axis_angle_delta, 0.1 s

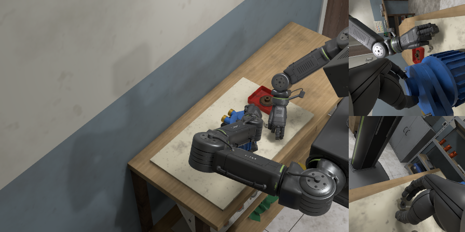R 384 -264 28, 0 0 -100, -39 92 0, 30, tips 13 17 105, 20 60 105, 5 60 105, -8 34 55, -18 33 50. L 478 -143 169, 76 -19 -63, 26 97 1, 21, tips 13 -16 104, 13 -62 105, 5 -38 53, -9 -36 47, -18 -35 43. Base. Camera -163 1045 1623, 43 -53 -73, -82 -58 -6

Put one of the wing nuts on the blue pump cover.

right position: 0.0 -0.1 -0.4; rotation: -0.60 -0.76 -0.26 0.1; gripper: 2.2; thumb: 0.0 0.4 0.0; index: 0.0 -0.5 0.0; middle: 0.0 -0.5 0.0; ring: 0.0 0.0 0.0; little: 0.0 0.0 -0.1
left position: 0.0 0.0 0.0; gripper: 0.6; thumb: 0.2 -2.3 -0.6; index: 0.3 2.2 -0.6; middle: 0.0 0.0 0.0; ring: 0.0 0.0 0.0; little: 0.1 0.0 0.0
base: 0.0 0.0 0.0
